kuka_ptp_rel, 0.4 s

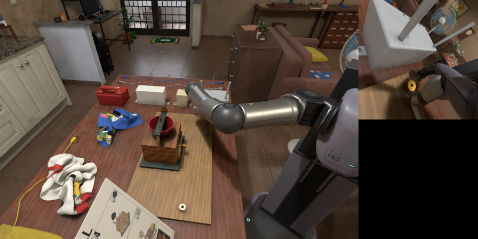R joints 96 24 -79 102 49 -75 93, 84 -514 899, 0 0 -100, -88 47 0, 40, tips 13 13 104, 20 65 105, 5 65 105, -8 34 55. Torso joints 753. Base. Camera 713 -104 1501, -54 -54 -65, -70 72 -1

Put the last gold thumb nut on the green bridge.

PTP_REL {A1 -0.34, A2 0.18, A3 0.85, A4 -0.19, A5 0.30, A6 0.52, A7 0.40}
GRIP(40.2)
